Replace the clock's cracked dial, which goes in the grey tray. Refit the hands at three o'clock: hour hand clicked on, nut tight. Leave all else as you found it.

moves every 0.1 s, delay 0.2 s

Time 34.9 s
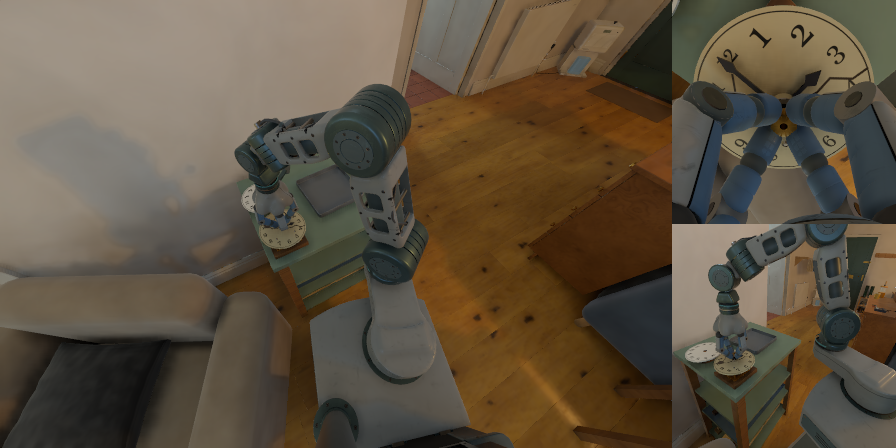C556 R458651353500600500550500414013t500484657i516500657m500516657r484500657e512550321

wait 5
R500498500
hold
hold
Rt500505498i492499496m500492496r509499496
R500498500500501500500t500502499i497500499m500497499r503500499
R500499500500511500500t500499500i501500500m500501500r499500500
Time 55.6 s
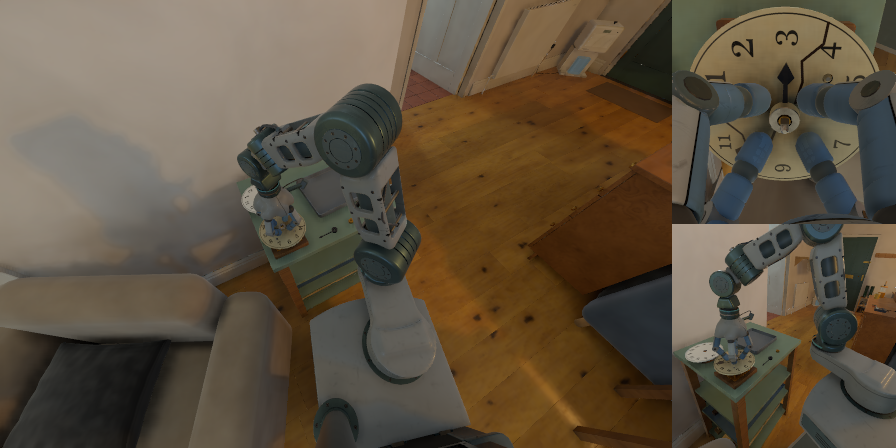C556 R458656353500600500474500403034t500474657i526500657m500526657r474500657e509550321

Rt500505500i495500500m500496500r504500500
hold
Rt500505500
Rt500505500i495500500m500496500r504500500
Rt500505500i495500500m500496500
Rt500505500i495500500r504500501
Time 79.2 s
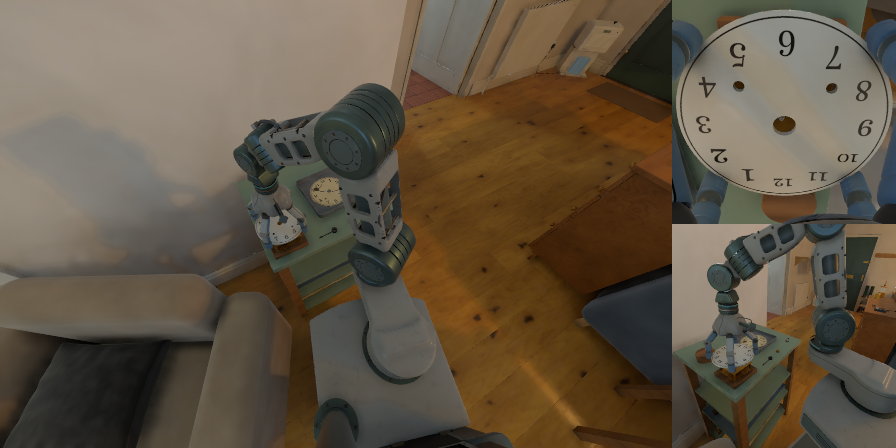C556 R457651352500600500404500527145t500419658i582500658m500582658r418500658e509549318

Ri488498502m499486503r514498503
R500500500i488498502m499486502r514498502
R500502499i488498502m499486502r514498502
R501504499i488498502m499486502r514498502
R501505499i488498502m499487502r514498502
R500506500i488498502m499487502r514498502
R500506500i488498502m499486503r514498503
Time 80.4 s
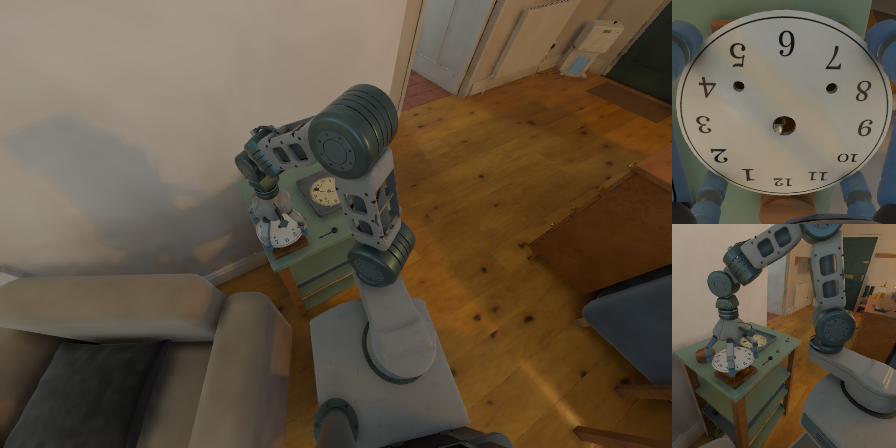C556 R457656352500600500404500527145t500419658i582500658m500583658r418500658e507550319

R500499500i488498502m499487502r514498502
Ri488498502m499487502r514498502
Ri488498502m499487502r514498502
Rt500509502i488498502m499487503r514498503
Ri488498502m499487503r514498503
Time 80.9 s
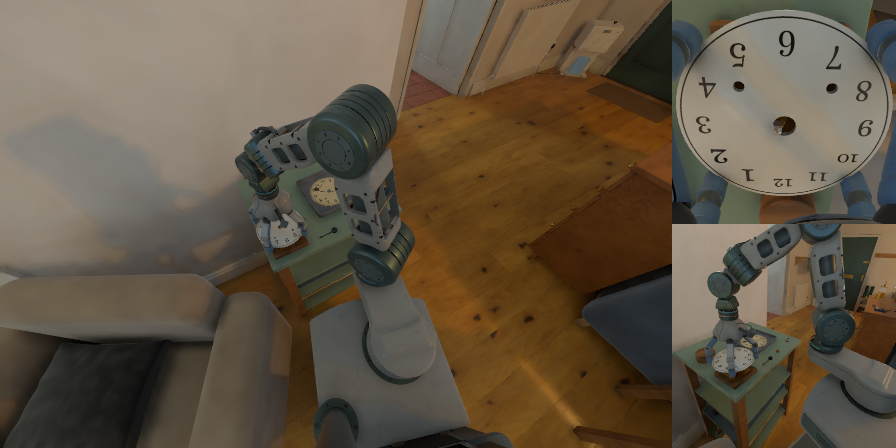C556 R457656352500600500404500527145t500419658i582500658m500583658r418500658e507550320

Ri488498502m499487503r514498503
R500499500i489498502m499487502r515498502
R501498500i489498502m499487502r515498502
R502498501500500501500i489498502m499487502r515498502
R504499502i488498502m499487502r514498502
R503502502i488498502m499487502r514498502
R501504501i488498502m499487502r514498502
R500505500i488497502m499487502r515497503
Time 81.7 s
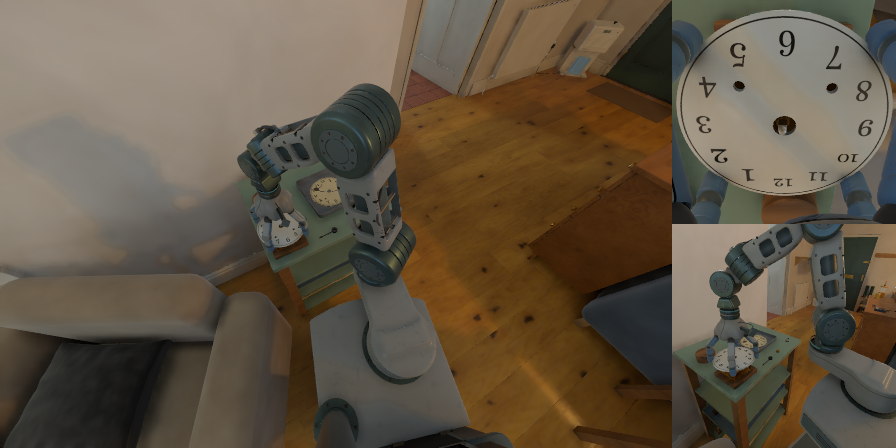C556 R458656352499600500404499527145t500419658i582500658m500583658r418500658e508549319

R500505500i488497502m499487502r515497503
R500505500i488497502m499487502r515497503
R500505500i489497502m499487503r515497503
R500505500i489497502m499487502r515497502
R500504500i489497502m499487502r515497502
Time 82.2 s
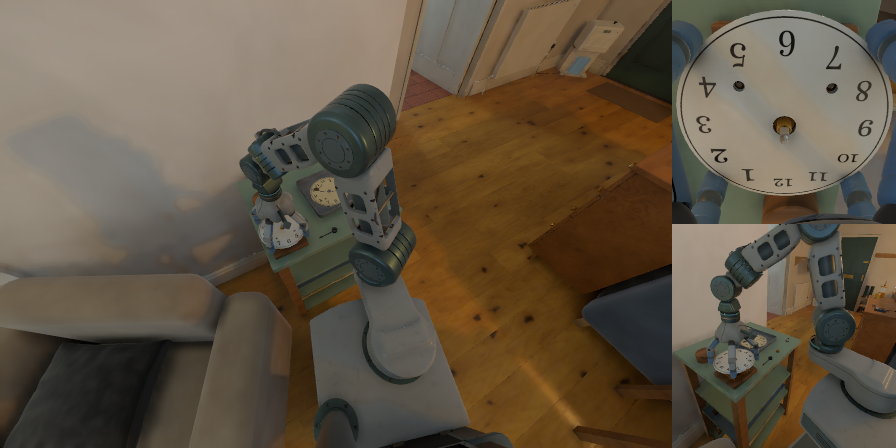C556 R458659352500600500404500527145t500419658i582500658m500583658r418500658e507550320

R500503500i489497502m499487502r515497502
R501502500i488497502m499487502r514497502
R500500500i488497502m499487503r514497503
Ri488497502m499487503r515497503
R500500500i489497502m499487502r515497503
Ri489497502m499487502r515497502
Ri489497502m499487502r515497502
Ri489497502m499488502r515497502
Ri494497501m499488502r509497502
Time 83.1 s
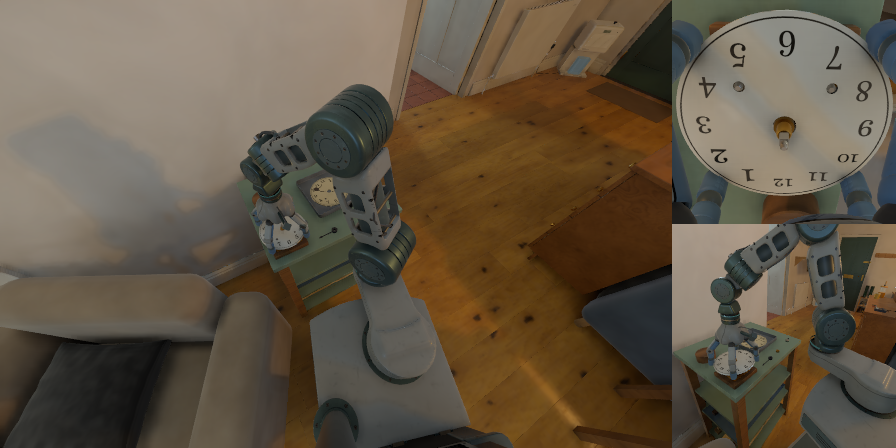C556 R458660352500600500404500527145t500419658i582500658m500583658r418500658e506550321

Rt500507502i496497501m499490503r504497501
Rt500501502i509498499m499497503r493498500
Rt500495501i526499492m500505501r474499492
Rt500492500i530500489m500509500r467500487
Ri532500482m500509499r471500485
Rt500493499r483500489
Ri512500490r490500491
Rt500497499r493500494
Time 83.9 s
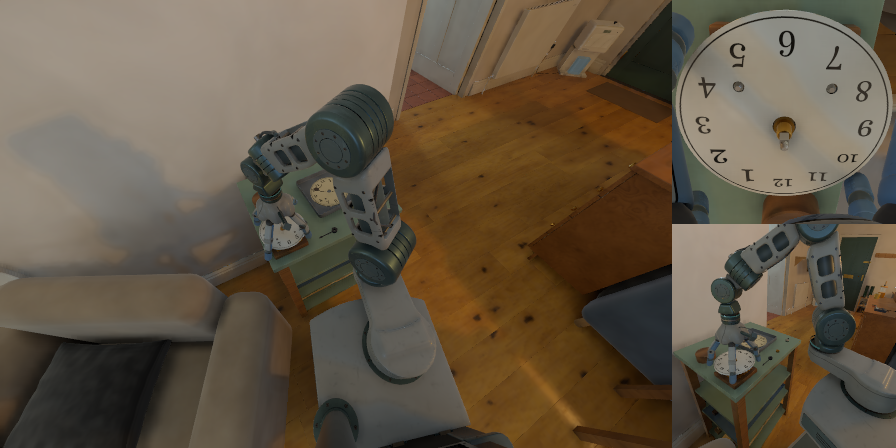C556 R458660352500600500404500527160t500411659i612500648m500591658r387500648e506550321

hold
R500493500
R501484500t500503500m500497500
R504476502t500512500m500488500
R510471505500502500500t500512500
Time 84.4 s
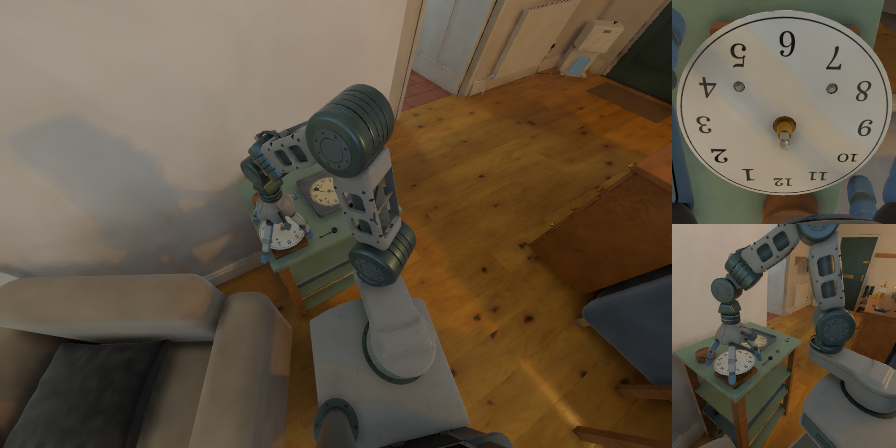C556 R458659352500600500404500527160t500407657i624500638m500593658r377500639e506550320

R524474511499506500500t500511499m500490499
R539482518499509500500t500511499m500490499
R551490523500512500500t500512500m500489500
R556495525500515499500t500513500m500488500
R557498526500517499500t500513500m500488500
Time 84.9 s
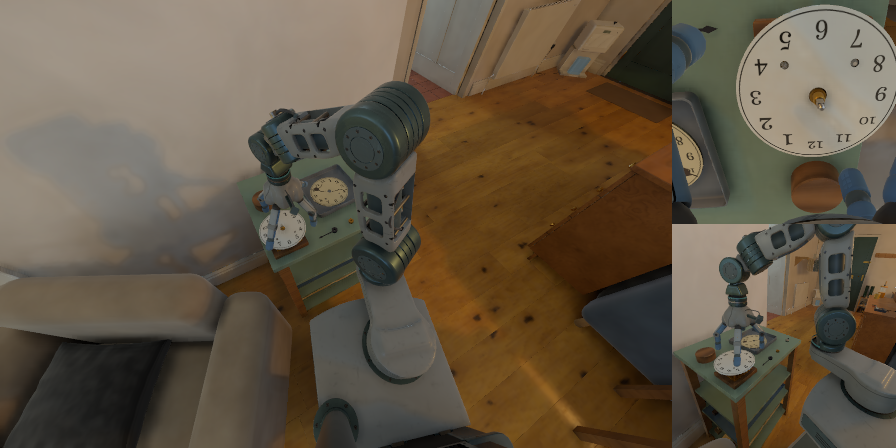C556 R468646357499600500406499534138t500423657i624500638m500579658r376500638e518547317

R557500526500517500500t500512500m500489500
R557502526500517500500t500513500m500489500
R557503526500518499500t500512500m500488500
R556505526500518499500t500512500m500488500
R557507526500518500500t500512500m500488500
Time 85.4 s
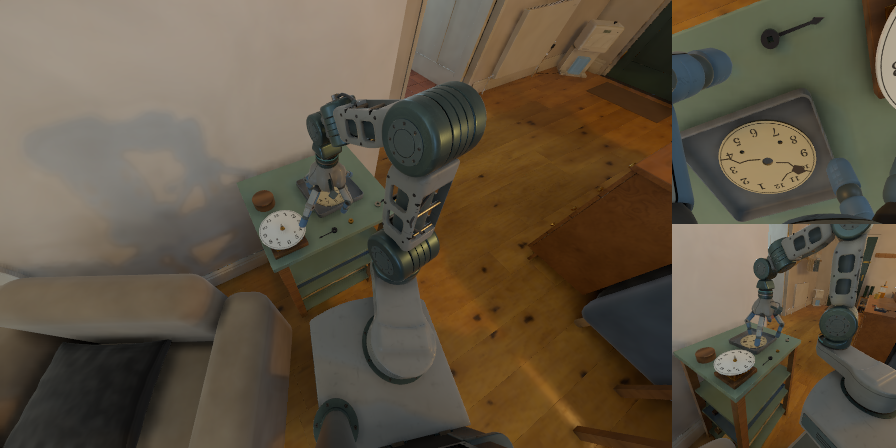C556 R498645370499600500420499560101t500443657i624500638m500563658r376500638e532547317

R557510526500517500500t500512500m500488500
R555513525500516499500t500512500m500488500
R549519522500515499500t500512500m500487500
R542525519501513499500t500512500m500487500
R528525513501509500500t500505500m500487500
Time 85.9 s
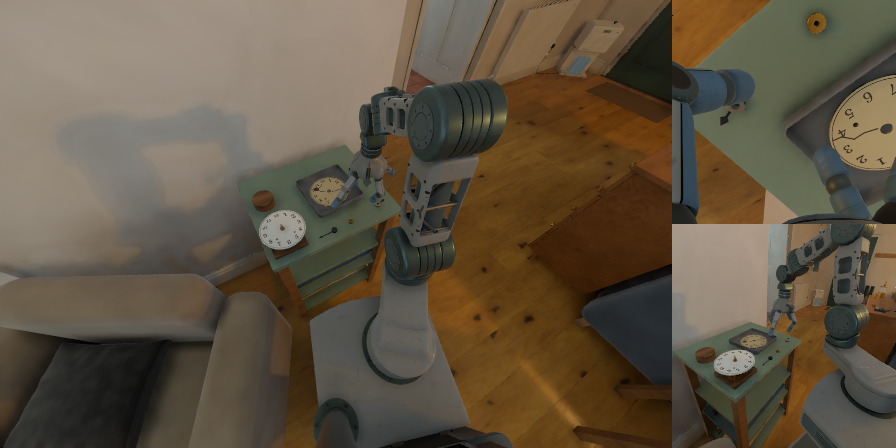C556 R528650384499600499443500582065t500462657i624500638m500545658r376500638e541548324

R514521507501505500500t500505500m500489500
R504513502500503499500t500504499i499500501m500495498
R500505500500501499500t500502500i501500500m500497500
R499501500t500502499i500500501m500496498
Rt500499501i501500499m500499501
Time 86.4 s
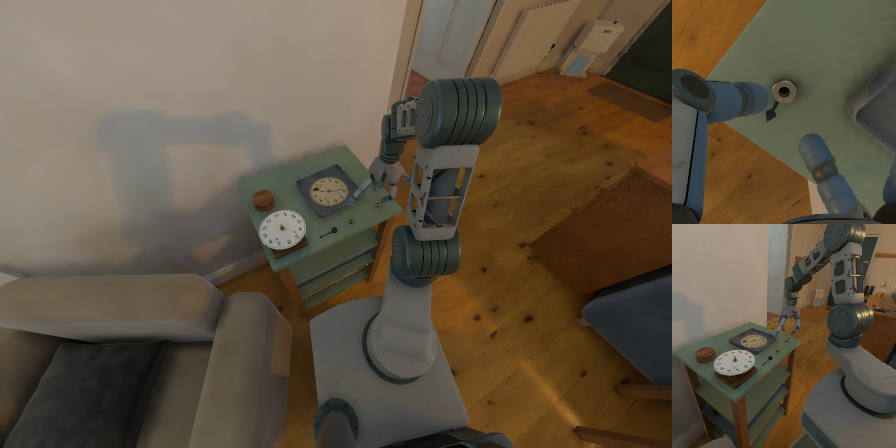C556 R541661390499600499456501590036t500473657i624500638m500529658r376500638e546551334

Rt500502499i499500500m500497499
R500505500500501500500t500501500i500500499m500499500
R500511500500502500500t500499500m500500501
R500519500500503500500i501500500m500501501
R500524500501504500500i499500501
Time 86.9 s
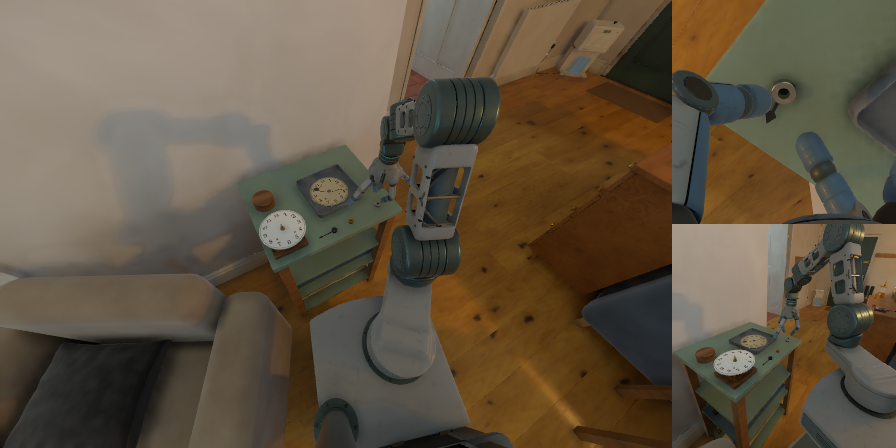C556 R541662390500600500457500590032t500475657i623500638m500526657r376500638e545552334

R500522500i500500501
R500516500
R500508500500500500500
hold
hold
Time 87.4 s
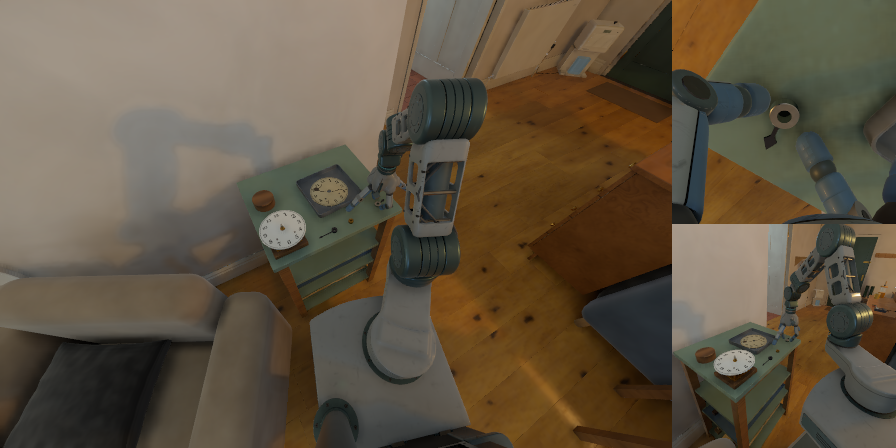C556 R541672390500600500461500592034t500473657i624500638m500527658r376500638e545555340

Rt500504500m500495500
hold
Rt500504500m500494500
Rt500504500m500494500
Rt500504501m500495500
Rt500504500m500494500
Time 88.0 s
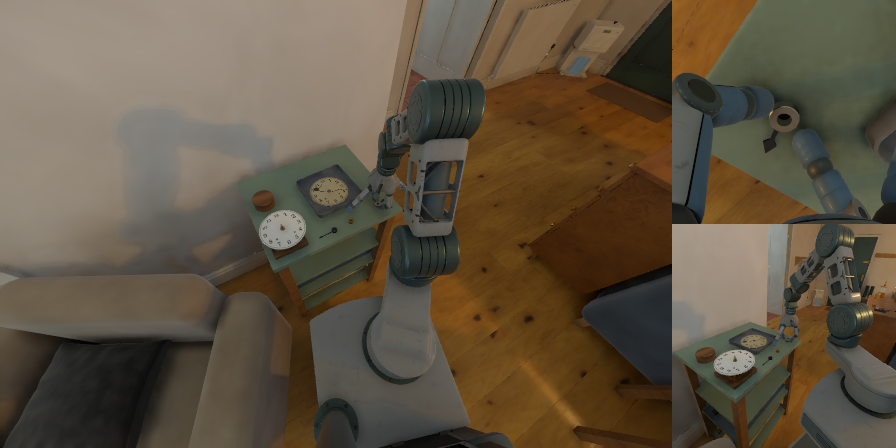C556 R541673390500600500461500592026t500477657i624500638m500522658r376500638e545555341

Rt500505500m500494500
Rt500506500m500494500
Rt500504498m500494497
Rt500505497i498500502m500491495r502500502
Rt500508496i496500503m500488494r503500503
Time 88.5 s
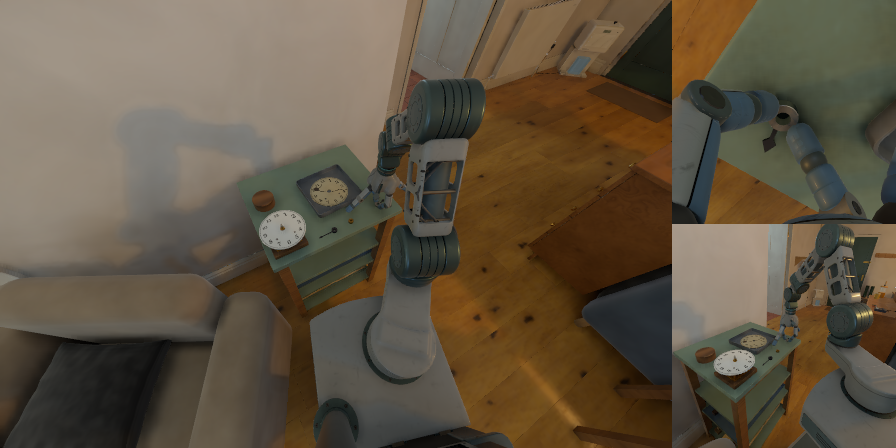C556 R541673390500600500461500592015t500482658i624500638m500516659r376500638e545555341

Ri496500504r504500504
Rt500507498i496500503
Ri495500504
Rt500503499m500494497r502500502
Rt500504498i494500504m500492496r502500502
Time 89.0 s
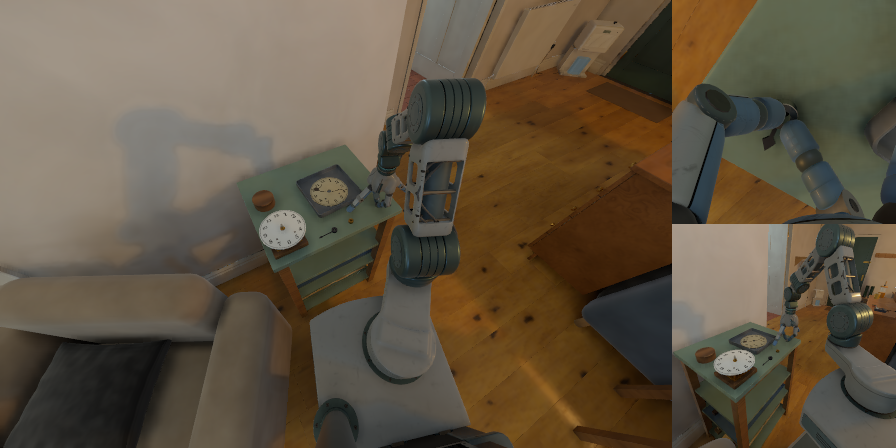C556 R541672390500600500461500592003t500488656i619500642m500510656r380500642e545555341

R499502500t500505498i494500504m500491496r503500502
R499501500t500506497i494500504m500490495r503500502
Ri495500504m500489494r503500502
Rt500507496i495500503m500488493r507500505
Rt500508496i495500503m500487492r507500505
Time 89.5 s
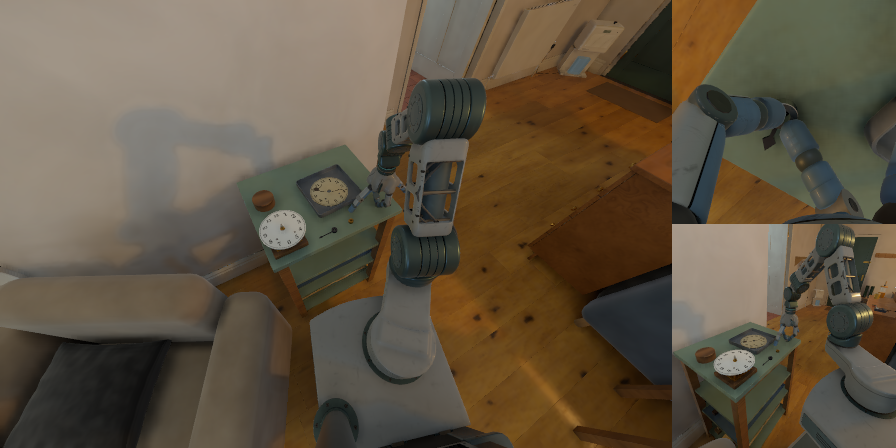C556 R541672390500600500461500592003t500488656i611500648m500510656r384500645e545555341

Rt500509495m500485491r507500505
Ri495500503m500484491r506500504
Rt500510495i495500503m500483490r505500503
R500500500t500511494i494500503m500482489r504500502
R500496500i495500502r504500502
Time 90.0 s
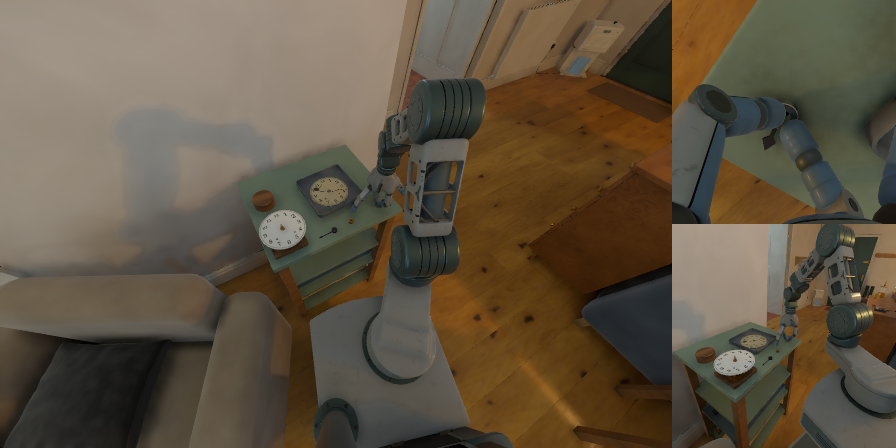C556 R541672390500600500461500592003t500488656i605500652m500509656r393500651e545555341

R500489499i496500502r504500502
R498479499500501500500r505500502
R494470497
R485461494500502500500i499500501r504500502
R475457489500504500500
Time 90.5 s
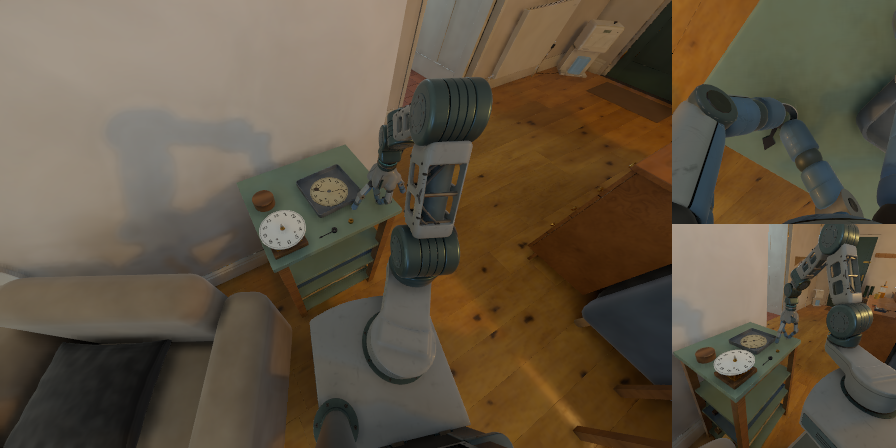C556 R540666390500600500462500592003t500488656i598500655m500509656r399500654e545553337

R464459483499505500500
R455466480499505500500
R450474478499505500500
R448480476499505500500
R446485475500505500500e486498484
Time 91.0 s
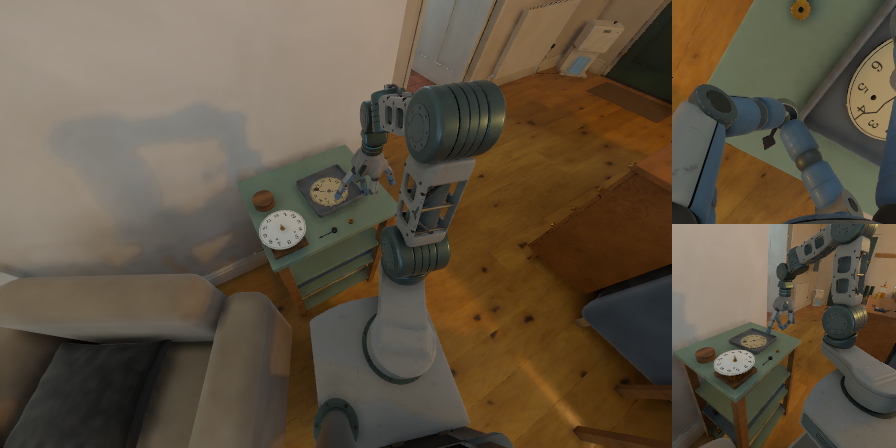C556 R523646382500600500469500595003t500488656i598500656m500509656r402500656e539547321

R445488476500506500500
R445491476499506501500
R445494475499505501500
R445496475500505500500
R445498475500505500500
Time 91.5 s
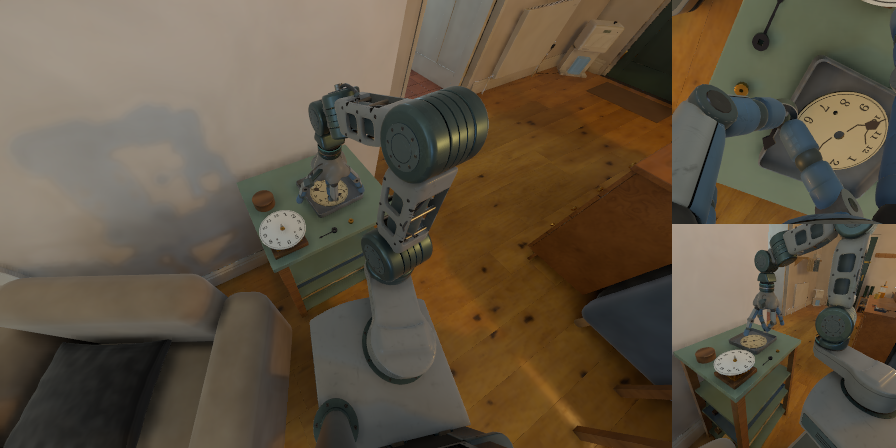C556 R494639369500600500479500598002t500488656i598500656m500509656r402500656e530546313

R444500475499505501500
R447503476499504501500
R454510479500504501500
R465516484
R480518491500501501500
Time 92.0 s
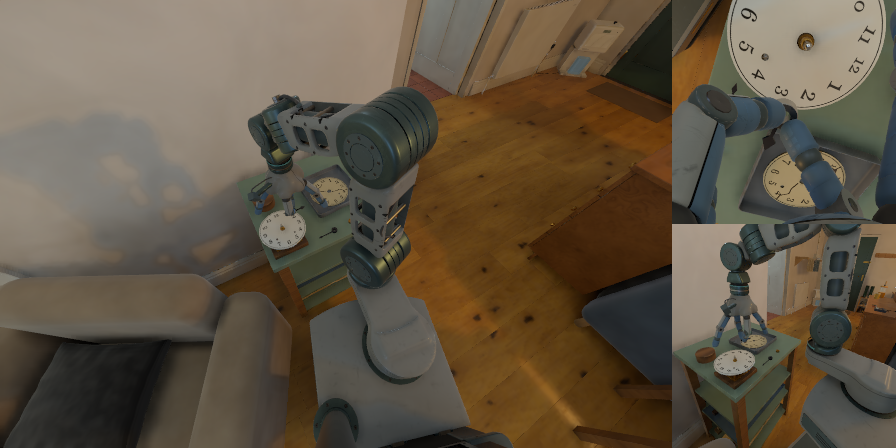C556 R465639356500600500488500599002t500488656i598500656m500509656r402500656e516546312

R492516497
R499509499500500500500
hold
hold
hold
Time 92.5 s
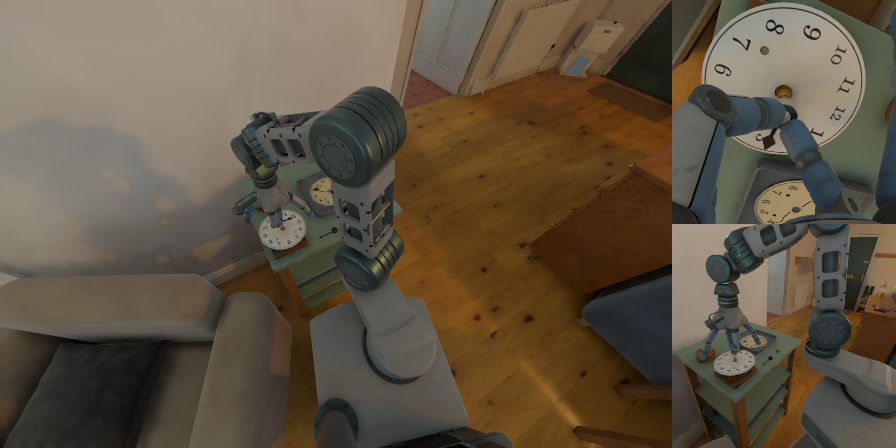C556 R458646352500600500490500599002t500488656i598500656m500509656r402500656e508547313

R500500501
R500502502
R501504503500501500500
R501506502
R500506501
R500505500
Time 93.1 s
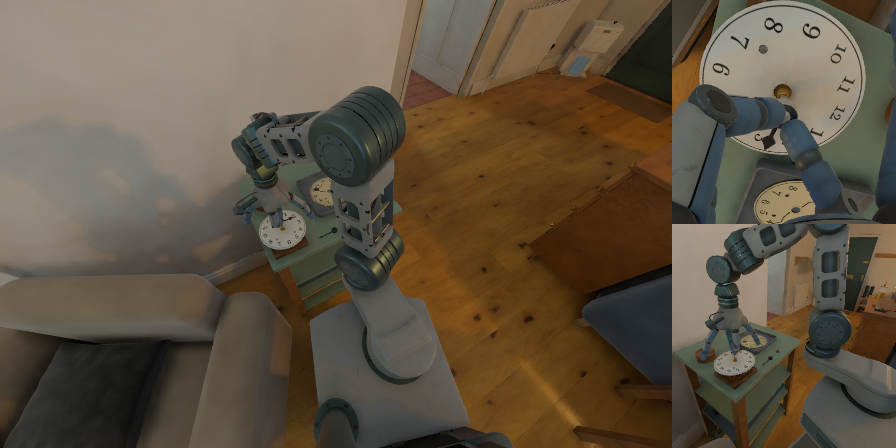C556 R458647353500600500490500599002t500488656i598500656m500509656r402500656e508547314

R500505500
R500506500
R500506500
R500506500
R500506500
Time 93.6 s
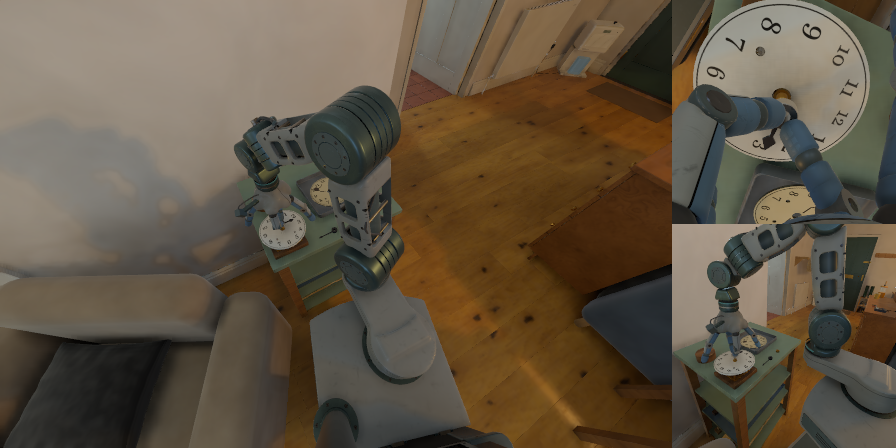C556 R458650353500600500490500600002t500488656i598500656m500509656r402500656e506548315

R500506500
R501505500
R500500500
hold
R500500500
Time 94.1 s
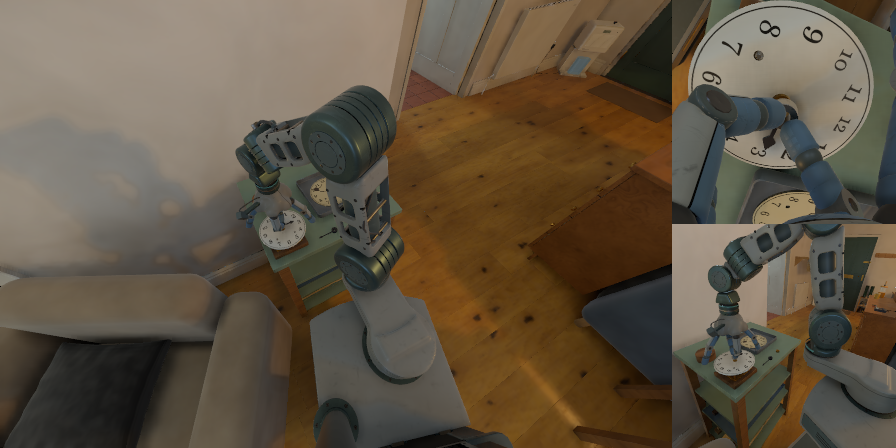C556 R458653354500600500490500600002t500488656i598500656m500510656r402500656e505548316

hold
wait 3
R501499500
R500498500
R500498499
R499500498
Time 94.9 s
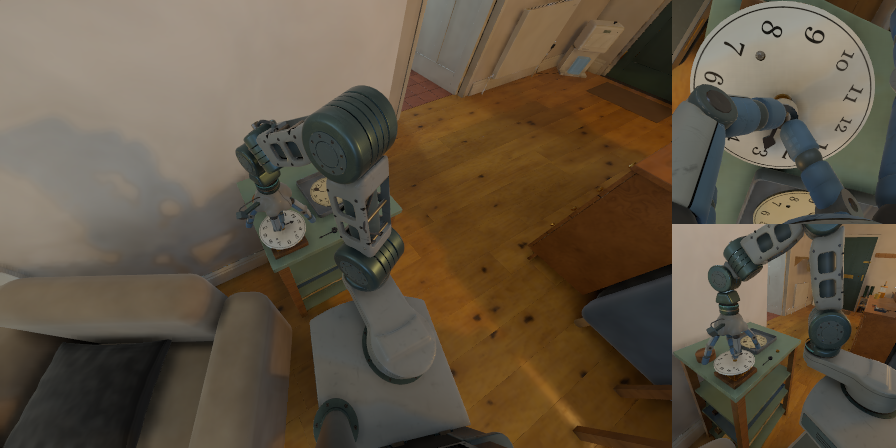C556 R458652353500600500490500600002t500488656i598500656m500510656r402500656e505548316

R500503499
R500505500
R500505500
R500504500
R500504500
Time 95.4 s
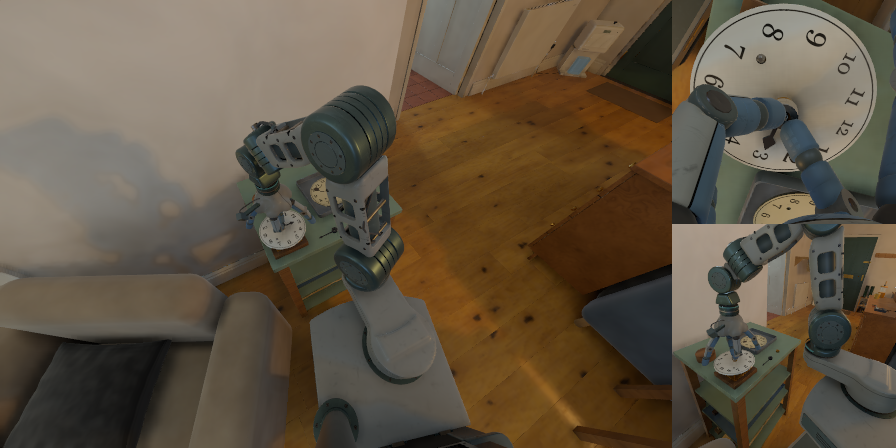C556 R458653353500600500490500600002t500488656i598500656m500510656r402500656e505548316

R500504500
R500503500
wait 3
R500504500
R500506500
R500507500
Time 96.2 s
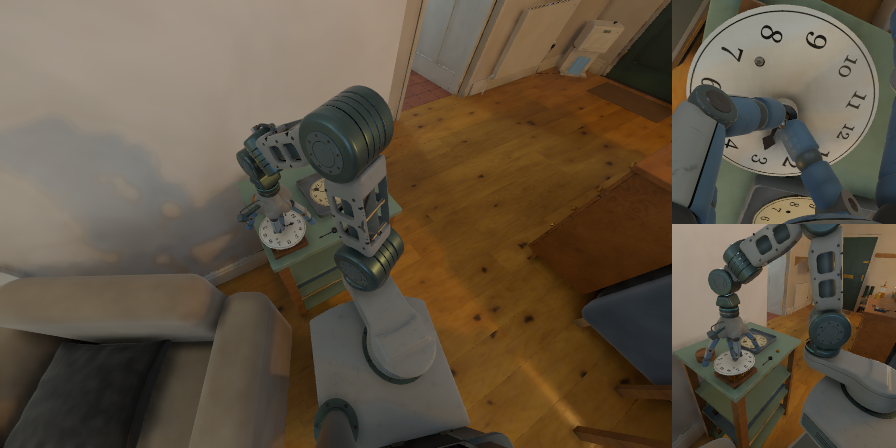C556 R458654353500600500490500600002t500488656i598500656m500509656r402500656e504548316

R500509500
R501511500
R501512500
R500513500
R500501500
hold
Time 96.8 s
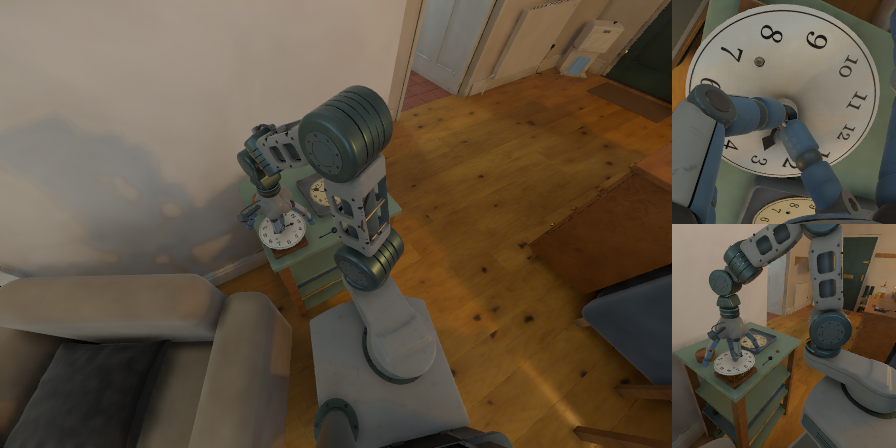C556 R457655353499600500490500600003t500488656i598500656m500509656r402500656e504548317

R500501500
hold
hold
hold
hold
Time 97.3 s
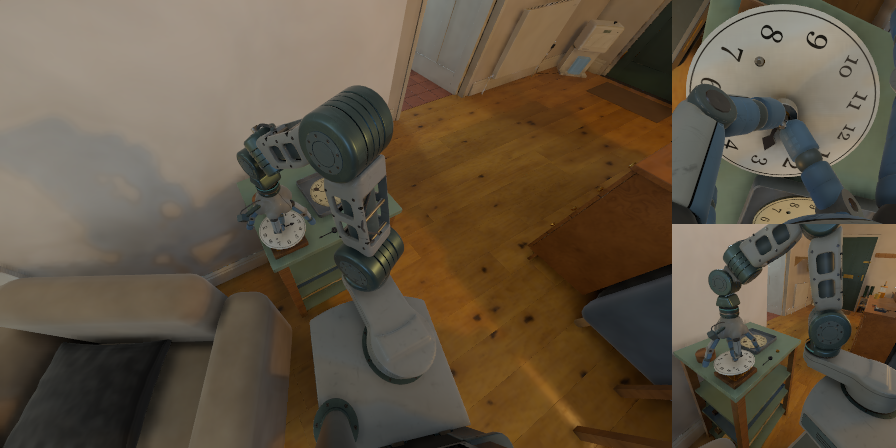C556 R458655353500600500490500600003t500488656i598500656m500509656r402500656e504548316

R500500499
R500499499
R500498500
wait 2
Ri500500499
Rt500505496i507500496m500490493r494500497
Rt500495500i515500491m500504499r483500490
Rt500488501i520500488m500515501r480500487
Rt500486502i517500488m500517502r482500487
Rt500490502i513500490r487500490
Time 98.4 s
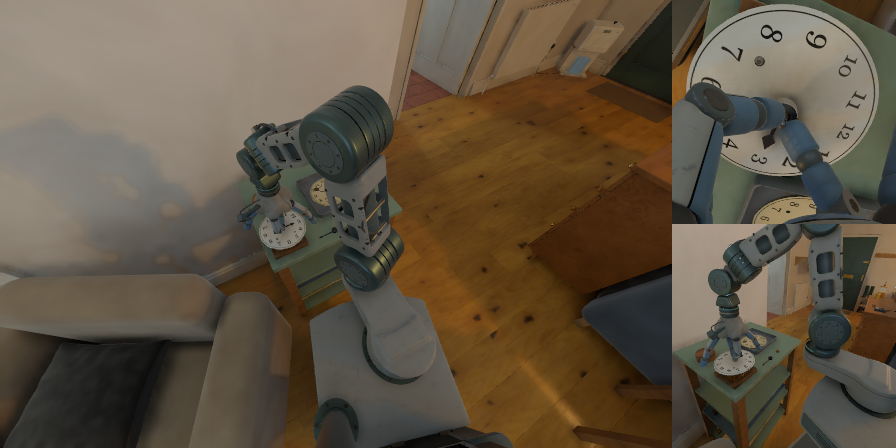C556 R458654353500600500490500600005t500486655i607500651m500510655r393500651e504548316

Rt500496501i508500493m500506501
hold
hold
Rt500501500
R500498500
R500492500
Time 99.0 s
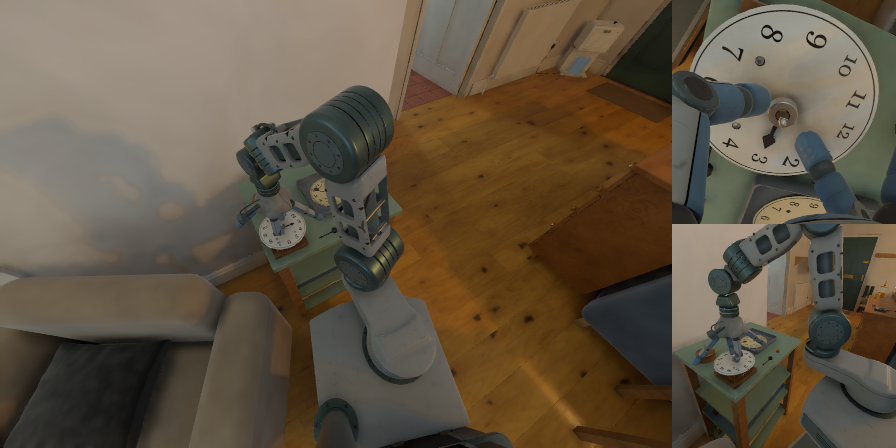C556 R458654353500600500490500600033t500474658i623500639m500526657r376500638e504548316

R501483500
R505474501500498501500
R512470502500495500500
R527477505500489500500
R542487508500482500500
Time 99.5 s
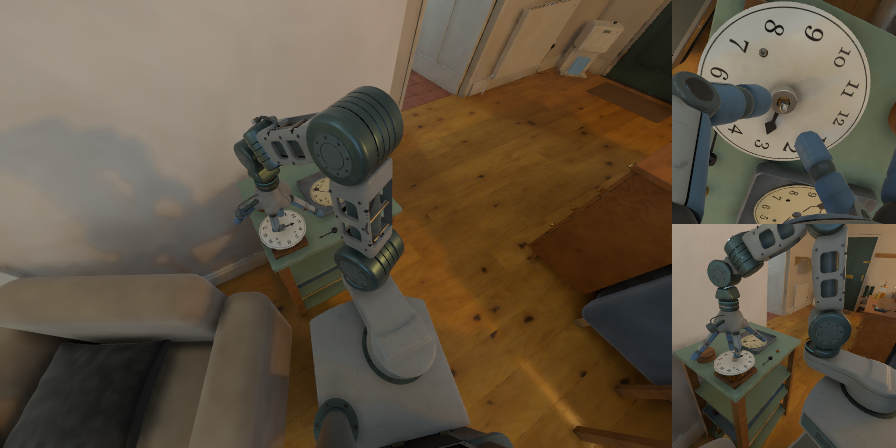C556 R459648353499600500489500599032t500475657i624500639m500526657r376500638e508547314

R554497510500477500500
R557505511500474500500
R556515511500472499500
R552524510500473499500
R540533507500476499500
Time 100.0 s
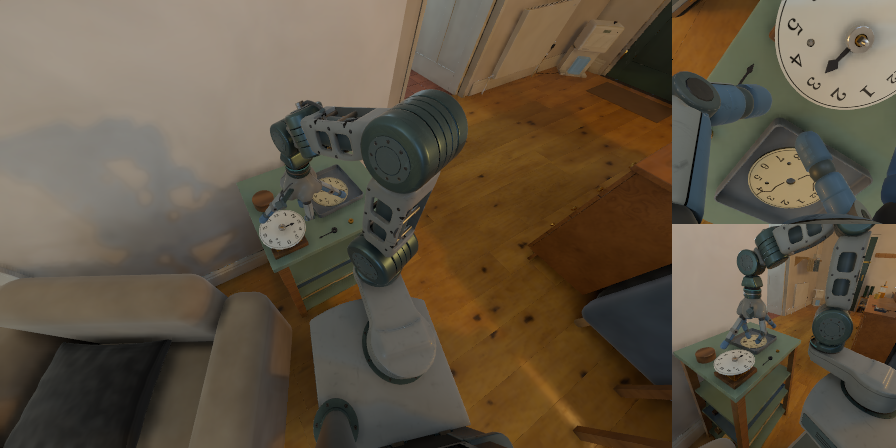C556 R481642357499600500457499590032t500475657i624500639m500526657r376500638e526546309

R527538505500480499500
R514533503500486499500
R506523501500491500500
R501511500
hold
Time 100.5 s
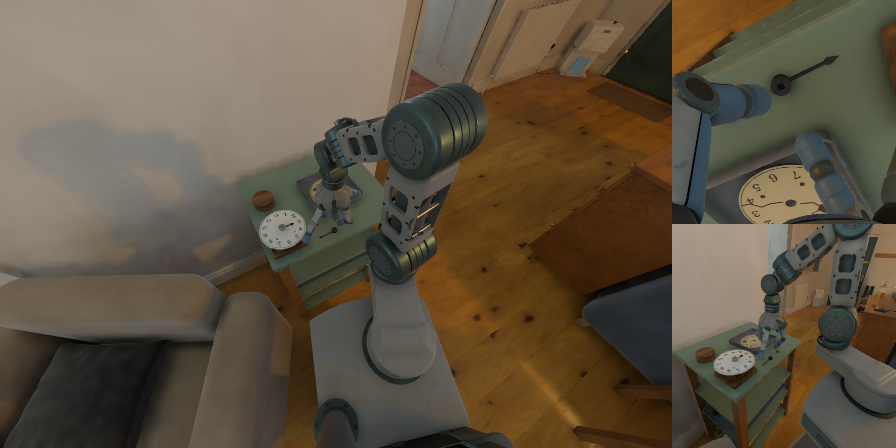C556 R499658361500600499425500566032t500475657i624500639m500526657r376500638e531546316

R500500500
hold
R500501500
R500506500500499500500
R500513500
R500521501501498500500
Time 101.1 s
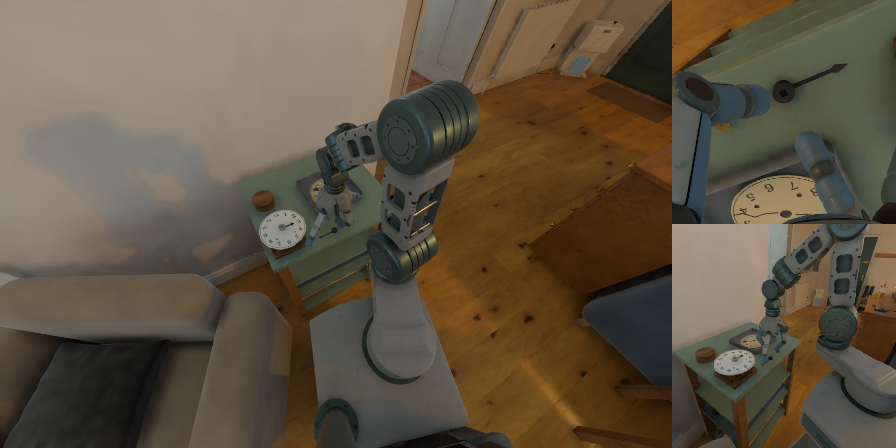C556 R500661361499600500423500563032t500475657i624500639m500526657r376500638e530547318

R500525501501498500500
R500521501500498500500
R500514500
R500507500
hold
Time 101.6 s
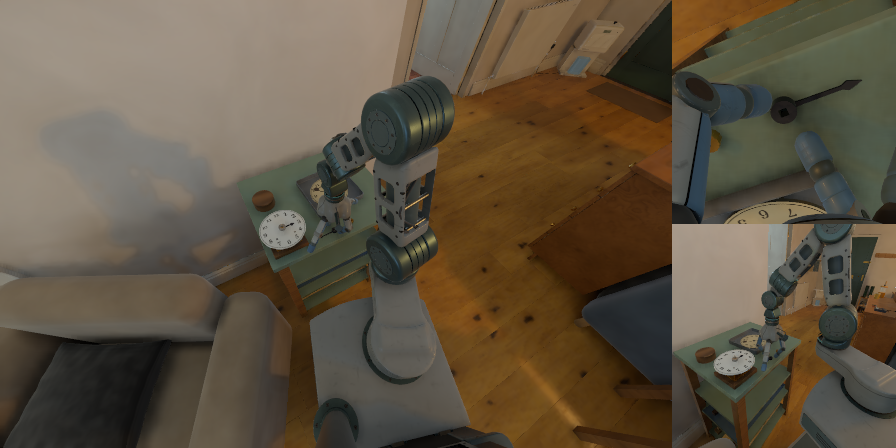C556 R500671361500600500420500561032t500475657i624500639m500526657r376500638e525549325

hold
Rt500505500m500495500
hold
Rt500505500
Rt500505500m500495500
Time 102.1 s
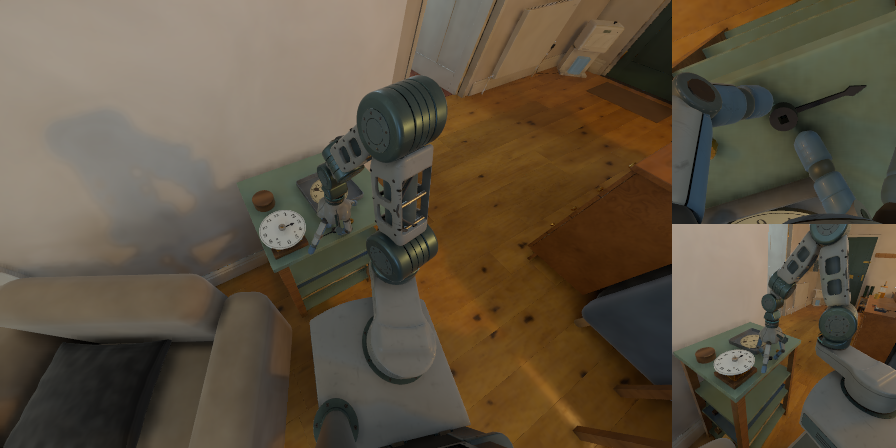C556 R500673361499600500420500560027t500477658i624500639m500524657r376500638e524549327

Rt500505500m500495500
Rt500505500m500495500
Rt500505500m500495500
Rt500501499m500499499
Rt500505497i499500501m500492496r501500501
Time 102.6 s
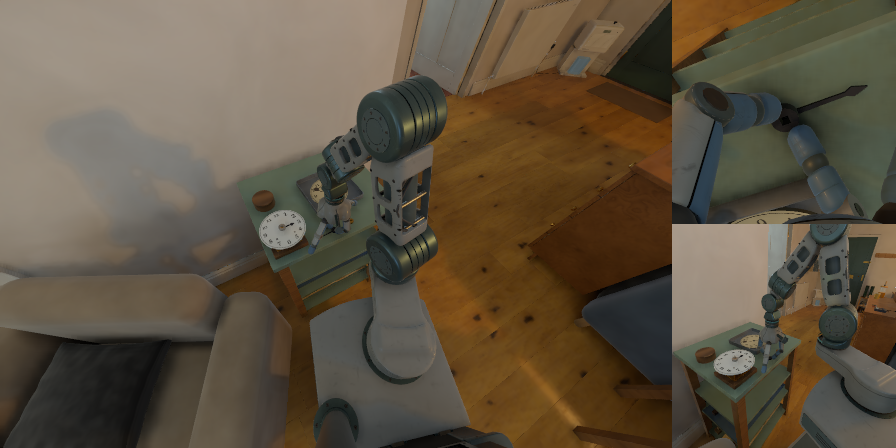C556 R500673361499600500420500560014t500484658i624500639m500517658r376500638e524549327

Ri497500502r503500503
Rt500505498i496500503m500491496r504500503
Ri496500503m500494498r504500503
Rt500503499i494500505m500496498r503500503
Rt500502499m500496498r507500505
Rt500503498i495500504m500495497r507500505
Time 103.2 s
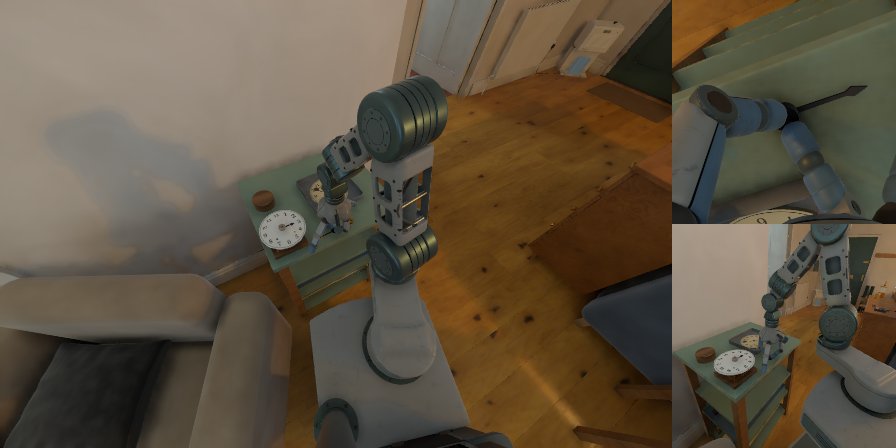C556 R500673361499600500420499560002t500490655i620500641m500511655r380500642e524549326

R501500500i493500505m500493496
R501496500t500504498m500492496r507500504
R500491500t500505497i493500504m500491495r505500504
R499482500t500506497i494500504m500490495r505500503
R498473499t500507497i494500503m500489494r505500503
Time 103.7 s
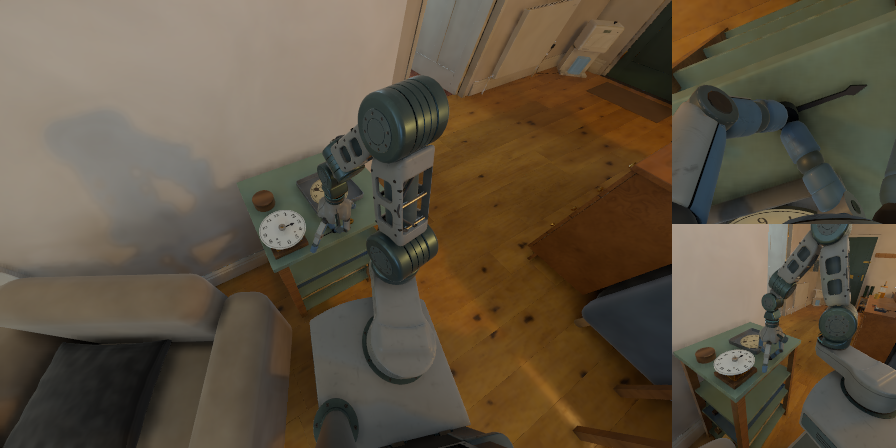C556 R500672361500600500420500560001t500490655i612500648m500510655r388500647e524549326

R494460498t500508496i495500503m500488493r505500503
R489451498500503500500i495500503m500487492r505500503
R480450496500515499500t500509495i496500503m500486492r505500503
R473455495499530499500i496500502m500485491r505500503
R466466494499542500500
